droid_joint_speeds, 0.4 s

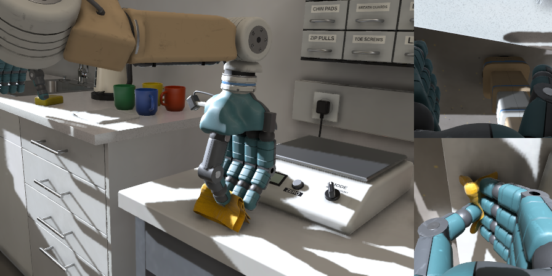R joints 29 47 53 -137 93 172, 507 -603 907, -4 2 -100, 98 -17 -5, 0, tips 0 -16 180, 43 6 183, 14 6 183, -14 6 183, -43 6 183. L joints 50 14 60 16 -108 98, 653 241 997, 0 0 -100, 0 -100 0, 156, tips 0 97 180, 43 -93 183, 14 -93 183, -14 -93 183, -43 -93 183. Torso joints 642. Camera -77 -928 1172, 81 53 -24, 55 -84 3

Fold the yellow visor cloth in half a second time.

[-0.16, 0.10, 0.25, 0.08, 0.38, 0.01, 1.00, 0.000, 0.000, 0.000, 0.000, 0.000, 0.000, 0.000, 0.000, 0.000, 0.000, 0.000, 0.000, 0.000, 0.000, 0.000, 0.00, 0.00, 0.00, 0.00, 0.00, 0.00, 0.00, 0.000, 0.000, 0.000, 0.000, 0.000, 0.000, 0.000, 0.000, 0.000, 0.000, 0.000, 0.000, 0.000, 0.000, 0.000, 0.000]
